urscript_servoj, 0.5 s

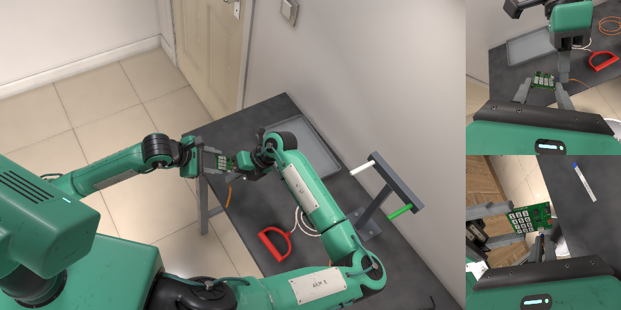R joints 48 53 -53 103 -80 82 14, 523 -217 128, -19 56 -81, 38 -72 -59, 7. L joints 39 6 -55 105 -147 68 -16, 549 -167 161, 39 -68 -63, -92 -24 -31, 49. Torso joints 730. Camera -52 -297 1159, 54 8 -84, 21 -98 5
servoj([0.8308, 0.9208, -0.9233, 1.7962, -1.3967, 1.4327, 0.2425]) # right
rq_move(240) # right
servoj([0.6859, 0.1128, -0.9605, 1.8358, -2.5583, 1.1861, -0.2708]) # left
rq_move(141) # left
set_torso([0.730])

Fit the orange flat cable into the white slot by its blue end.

servoj([0.8434, 0.9096, -0.9293, 1.7875, -1.4080, 1.4432, 0.2515]) # right
rq_move(255) # right
rq_move(164) # left
